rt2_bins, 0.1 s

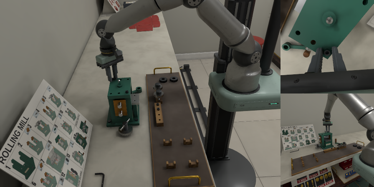R 39 -589 184, 0 0 -100, 64 -77 0, 19. Base. Camera 973 -439 718, -83 -3 -56, 1 100 -7

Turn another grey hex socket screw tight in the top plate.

0 128 128 128 128 128 129 254 128 128 128
